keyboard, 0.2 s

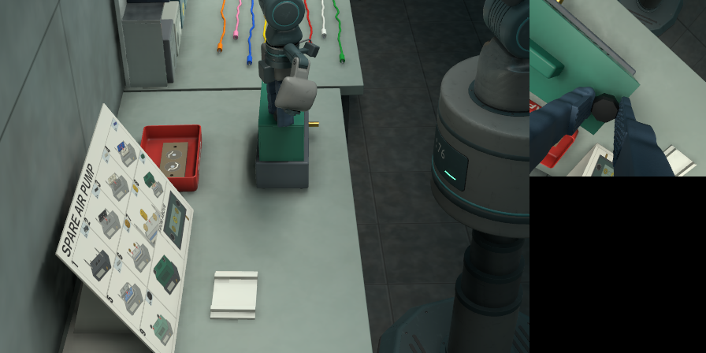R 15 968 1472, 1 100 0, 36 0 -93, 29. Camera 1146, -1 60 80, 100 2 0

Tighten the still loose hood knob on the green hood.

> a6 e25 x28
